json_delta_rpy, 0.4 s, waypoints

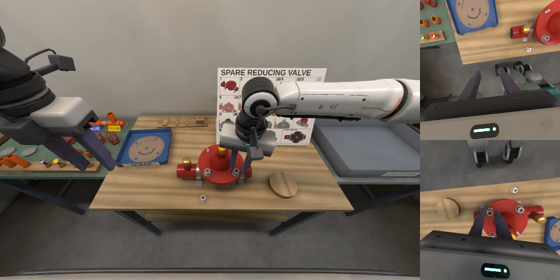R 386 -91 160, 0 0 -100, 24 97 0, 27. L 329 270 278, 0 0 -100, 0 -100 0, 55. Base. Head 0 48. Camera 149 0 563, 67 0 -74, 0 -100 0

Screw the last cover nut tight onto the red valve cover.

{"right": {"position": {"x": -26.0, "y": 24.9, "z": 5.4}, "rotation": {"roll": -0.1, "pitch": -0.1, "yaw": 46.8}}, "left": {"position": {"x": 0.0, "y": -0.2, "z": -0.1}, "rotation": {"roll": 0.0, "pitch": 0.0, "yaw": 0.1}}}
